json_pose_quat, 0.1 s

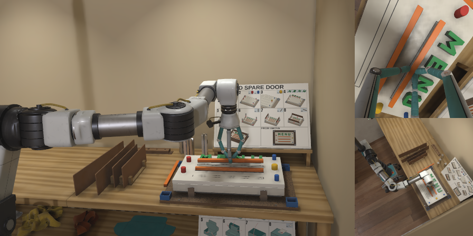R 507 -705 101, 12 0 -99, 99 0 12, 7, tips 0 -15 198, 4 6 196, -4 6 196. Base. Camera -784 -809 609, 94 23 -25, 22 -97 -6
{"arm": {"position": [0.507, -0.705, 0.101], "rotation": [0.045, 0.705, 0.706, 0.044], "gripper": 0.007, "thumb": [0.000, -0.015, 0.198], "index": [0.004, 0.006, 0.196], "middle": [-0.004, 0.006, 0.196]}, "base": [0.000, 0.000, 0.000]}

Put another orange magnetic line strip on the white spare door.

{"arm": {"position": [0.508, -0.705, 0.100], "rotation": [0.046, 0.706, 0.705, 0.045], "gripper": 0.014, "thumb": [0.000, 0.007, 0.190], "index": [-0.014, -0.010, 0.185], "middle": [0.014, -0.009, 0.185]}}
